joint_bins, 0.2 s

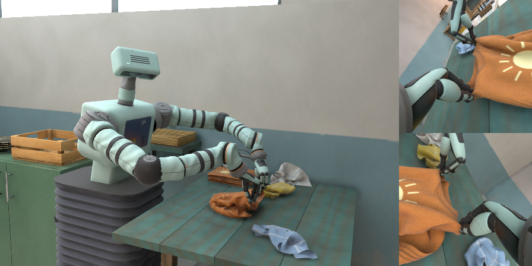R joints 74 33 -55 83 74 -75 47, 607 -13 875, 0 0 -100, 81 58 1, 0, tips 11 38 104, 19 43 106, 3 37 104. L joints 77 58 -69 90 96 -52 12, 603 155 871, 5 2 -100, -66 75 -1, 0, tips 12 -35 106, 19 -43 106, 4 -33 103. Torso joints 200. Base. Camera 945 -1257 1324, -40 90 -16, 91 41 3

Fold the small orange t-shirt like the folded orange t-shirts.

128 134 130 143 126 121 144 0 128 128 128 128 128 128 128 128 128 134 137 127 145 116 125 162 0 128 128 128 128 128 128 128 128 128 128 128 128 128
